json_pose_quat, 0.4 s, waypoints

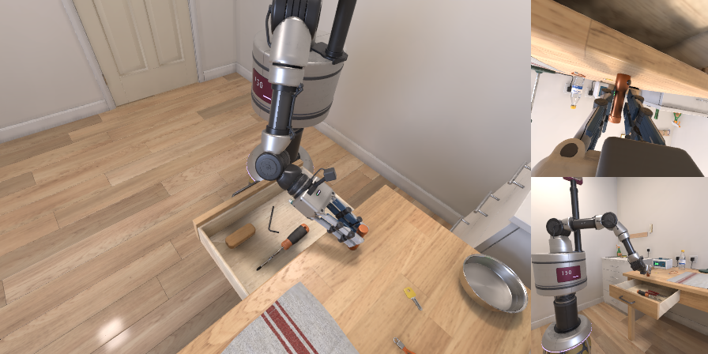R 351 584 169, -28 90 -35, -96 -29 1, 24. Camera 746 669 710, -46 -48 -74, -77 63 7
{"arm": {"position": [0.351, 0.584, 0.169], "rotation": [0.338, -0.658, 0.490, 0.461], "gripper": 0.024}}

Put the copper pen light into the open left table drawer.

{"arm": {"rotation": [0.339, -0.658, 0.491, 0.460], "gripper": 0.012}}
